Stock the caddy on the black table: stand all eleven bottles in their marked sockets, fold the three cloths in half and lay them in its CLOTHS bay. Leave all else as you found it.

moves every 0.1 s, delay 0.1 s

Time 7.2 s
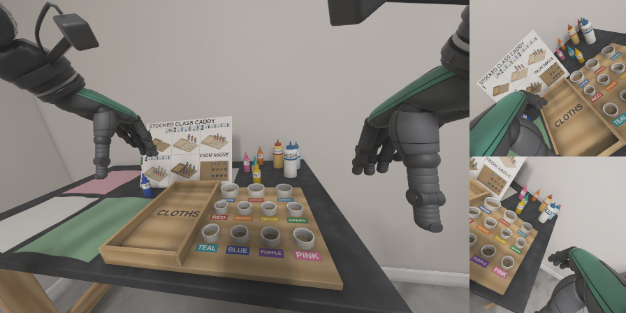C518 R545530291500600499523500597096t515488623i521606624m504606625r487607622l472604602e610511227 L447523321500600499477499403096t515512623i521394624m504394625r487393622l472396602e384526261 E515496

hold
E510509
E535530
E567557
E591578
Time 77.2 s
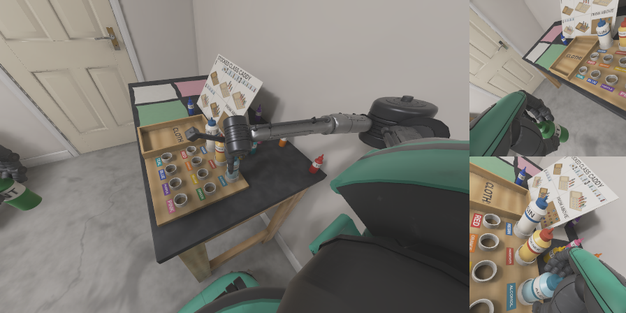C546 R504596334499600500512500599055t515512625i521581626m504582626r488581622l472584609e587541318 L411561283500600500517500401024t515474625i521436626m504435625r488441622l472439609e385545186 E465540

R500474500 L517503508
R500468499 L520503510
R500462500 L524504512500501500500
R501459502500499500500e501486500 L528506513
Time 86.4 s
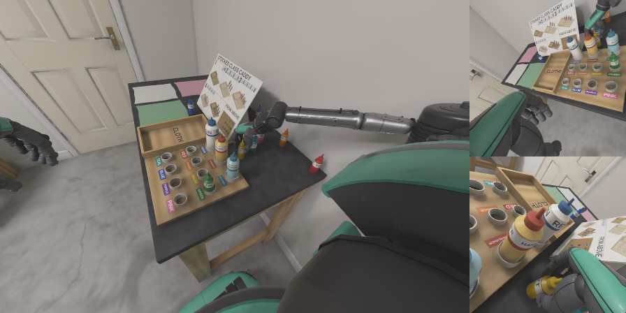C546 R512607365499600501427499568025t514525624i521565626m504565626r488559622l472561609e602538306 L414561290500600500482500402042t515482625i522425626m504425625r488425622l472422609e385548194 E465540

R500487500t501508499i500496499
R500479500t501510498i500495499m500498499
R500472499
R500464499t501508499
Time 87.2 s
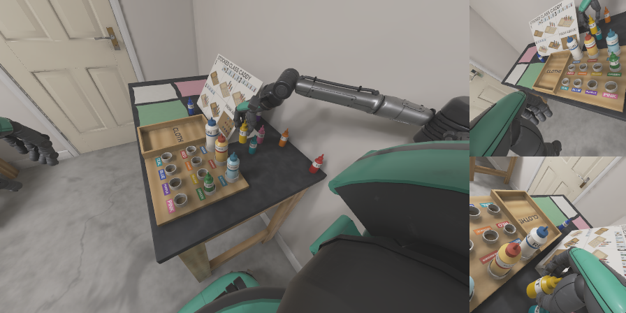C546 R512582365499600501427498568024t515526625i521565626m504565625r488559622l472561609e604534304 L414561291500600500482500402042t515482625i522425626m504425625r488425622l472422609e385548194 E465540

R498457498499500500500t500503499i500497499m501499500
R493463494
R486472489500501500500t501506499m500499500
R478483482500502500500t501510498i499495499m500498499
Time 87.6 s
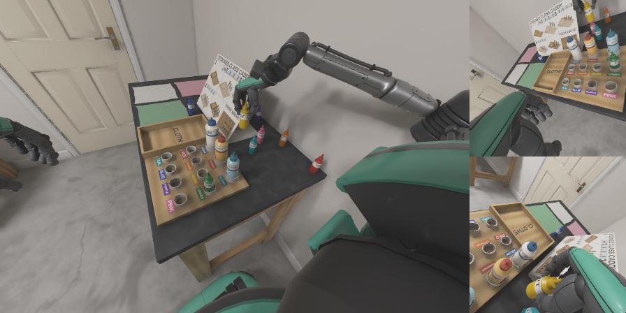C546 R510566363499600501427499568025t515525624i521565626m505565625r488559622l472561609e602533305 L414561291500600500482500402042t515482625i522425626m504425625r488425622l472422609e385548194 E465540

R471491476500503500500t501511498i499494499e489498513
R467497473500503500500m500497499e486497515
R466499472500503500500t501509498e481498517
R465501471500503500500t501507498i500494498e477499519
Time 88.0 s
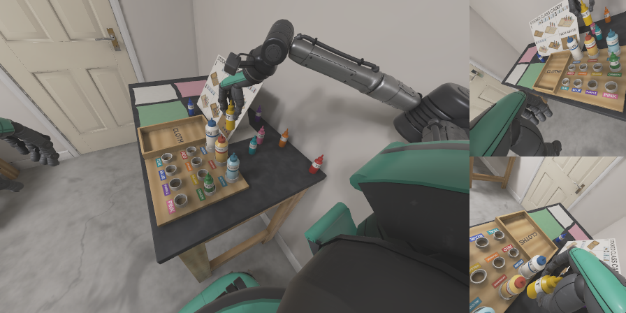C546 R498563353499600501430499571024t515527624i521566626m504565625r488559622l472561609e597533310 L414561291500600500482500402042t515482625i522425626m504425625r488425622l472422609e385547194 E465540

R465500471500504500500t501505499i500495498m500498499
R466501472500504500500t501504500i500496499
R469504473500503500500t501507499i500496499
R475512478500502500500t501509498i500495499
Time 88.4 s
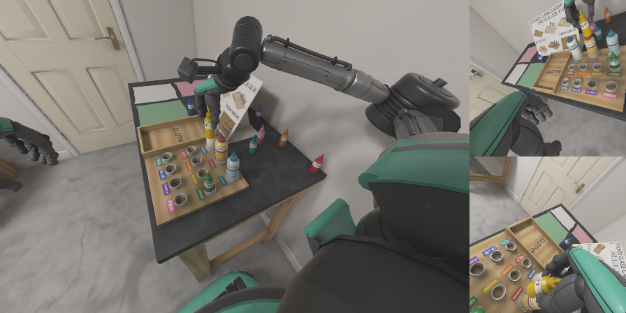C546 R484563340499600501434499575025t515525625i521565626m504565625r488559622l472561609e586532319 L414561291500600500482500402042t515482625i522425626m504425625r488425622l472422609e385548194 E465540

R482522485t500508498
R490532492500501500500t500506499i499496499
R496540497
R500542499
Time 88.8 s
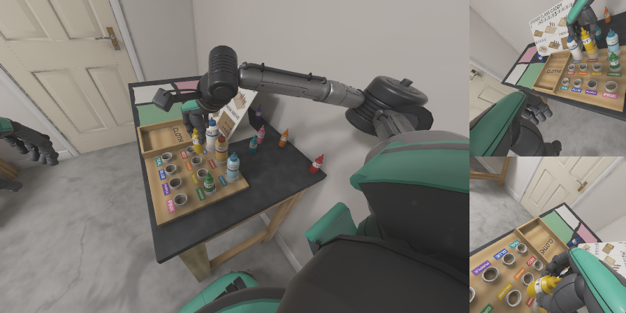C546 R477574334500600501435499576024t515526625i521566626m504565625r488559622l472561609e579535323 L414561291500600500482500402042t515482625i522425626m504425625r488425622l472422609e385548194 E465540

R501540499t501505499i500496499e503509498
R501534499m500499500
R501527500
R500520500t500505499
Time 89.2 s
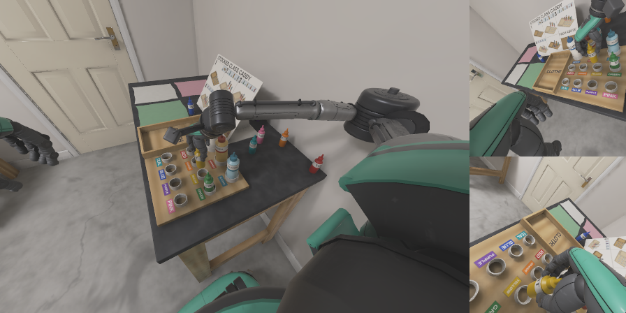C546 R477590334499600500435499576025t515526625i521566626m504565625r488559622l472561609e579540322 L414561291500600500482500402042t515482625i522425626m504425625r488425622l472422609e385548194 E465540

R500514500
R500507500t500504499
Ri500497499
hold
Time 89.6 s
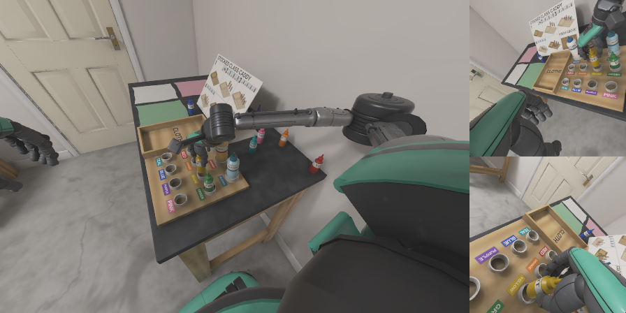C546 R477595334499600500435499576025t515525625i521565626m504565625r488559622l472561609e579542322 L414561291500600500482500402042t515482625i522425626m504425625r488425622l472422609e385548194 E465540

Rt501506499
R501500500t501508498i500495499m500498499
R501503499
R502506499
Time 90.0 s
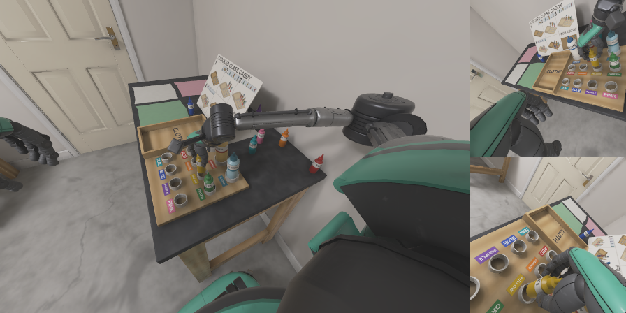C546 R477596334499600500435499576024t515526624i521566626m504565625r488559622l472561609e579542322 L414561291500600500482500402042t515482625i522425626m504425625r488425622l472422609e385548194 E465540

R501507499t501508499i499494499
R501507500t501510498i499493498m500497499
R500507500
R500508500t501508498i500494498
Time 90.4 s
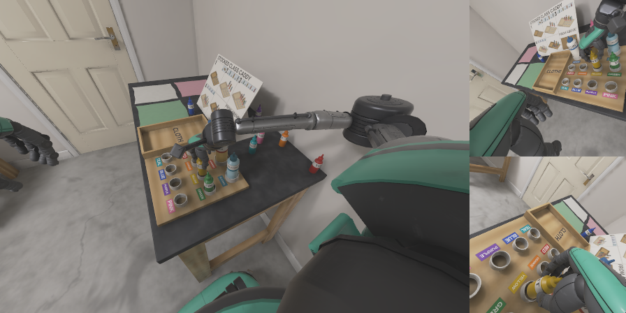C546 R477599334499600500435499576024t515526624i521565626m504565625r488559622l472561609e580543322 L414561291500600500482500402042t515482625i522425626m504425625r488425622l472422609e385548194 E465540

R500508500t501507499i500495499
R500507500m500498500
R500506500t500506499
R500505500
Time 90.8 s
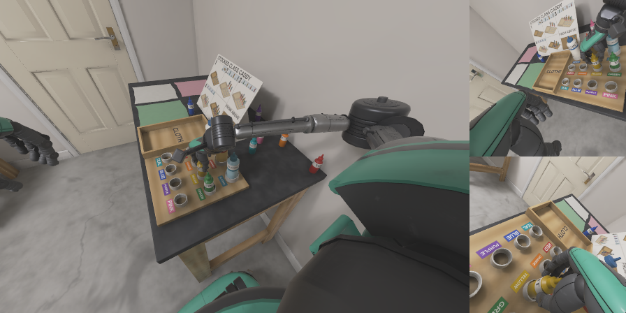C546 R477602334499600500435499576024t515526625i521566626m504565625r488559622l472561609e579544322 L414561291500600500482500402042t515482625i522425626m504425625r488425622l472422609e385548194 E465540

R500503500t500504499i500496499
Rt500503499i500497499m500499499
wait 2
R501501499i500498500
Rt500501500i500499500
